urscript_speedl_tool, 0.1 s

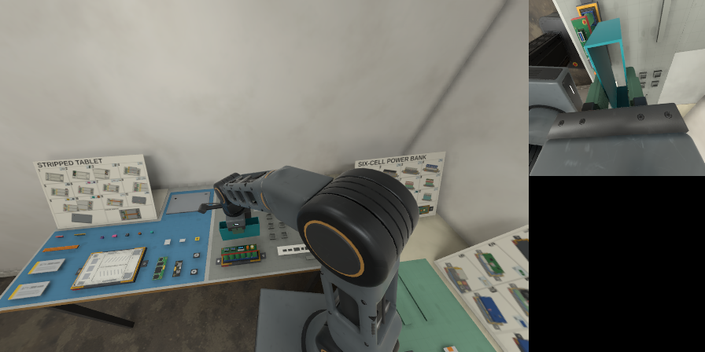R -91 543 324, 0 100 1, -16 -1 99, 29. Base. Camera 1530, 0 69 73, 100 0 0

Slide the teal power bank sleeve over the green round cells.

speedl(in_tool([0.033, -0.140, -0.020, 0.02, 0.04, 0.12]), a=5)
rq_move(254)
set_base([0.000, 0.000, 0.00])
